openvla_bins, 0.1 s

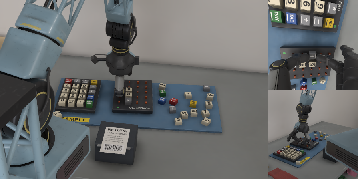R -51 -5 1642, -3 73 69, 2 -69 73, 19, tips 0 -24 158, 30 97 176, 0 19 160, -30 96 175. Camera 998, 3 -81 -58

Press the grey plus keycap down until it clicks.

128 125 127 128 128 128 41 128 128 128 128 132 125 128 128 128 128 130 126
